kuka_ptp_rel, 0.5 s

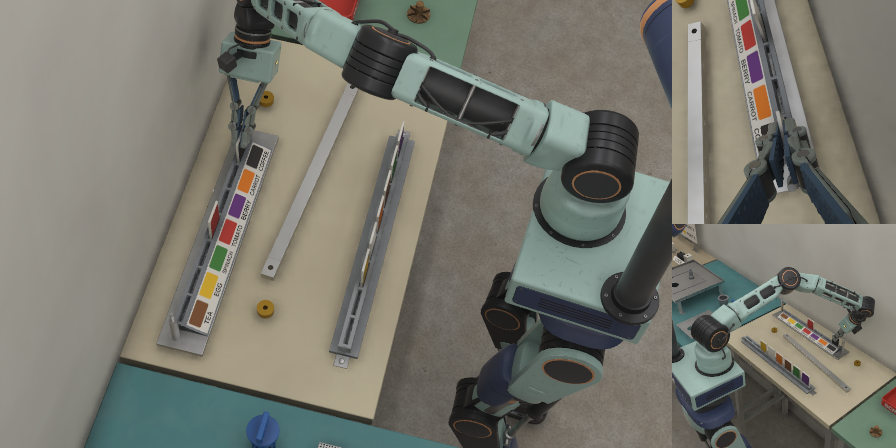R joints -6 73 -48 61 72 87 40, 638 -34 925, -5 49 -87, 100 9 0, 3. Torso joints 435. Base. Camera 122 1053 2585, 15 -50 -85, -94 -33 3

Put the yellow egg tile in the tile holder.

PTP_REL {A1 0.02, A2 -0.01, A3 0.04, A4 0.01, A5 0.01, A6 0.05, A7 0.00}
GRIP(28.0)
